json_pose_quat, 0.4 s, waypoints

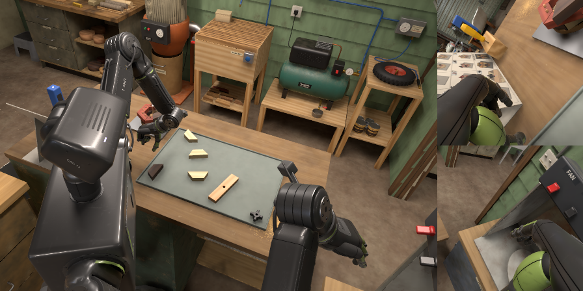R 490 -198 430, 0 0 -100, 100 0 0, 96, tips 15 -12 123, 21 106 124, 4 106 125, -13 107 122, -28 104 102. L 134 518 107, -19 -11 -97, 72 -69 -7, 28, tips 15 -17 124, 15 -76 125, 6 -43 74, -10 -40 66, -21 -39 59. Base. Camera 185 -458 991, 18 72 -67, 98 -19 7
{"right": {"position": [0.490, -0.198, 0.430], "rotation": [0.001, -0.707, -0.707, 0.001], "gripper": 0.096, "thumb": [0.015, -0.012, 0.123], "index": [0.021, 0.106, 0.124], "middle": [0.004, 0.106, 0.125], "ring": [-0.013, 0.107, 0.122], "little": [-0.028, 0.104, 0.102]}, "left": {"position": [0.134, 0.518, 0.107], "rotation": [0.012, 0.913, 0.391, -0.112], "gripper": 0.028, "thumb": [0.015, -0.017, 0.124], "index": [0.015, -0.076, 0.125], "middle": [0.006, -0.043, 0.074], "ring": [-0.010, -0.040, 0.066], "little": [-0.021, -0.039, 0.059]}, "base": [0.000, 0.000, 0.000]}

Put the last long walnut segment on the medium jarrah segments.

{"left": {"position": [0.150, 0.460, 0.065], "rotation": [0.051, 0.872, 0.461, -0.156], "ring": [-0.010, -0.040, 0.065]}}
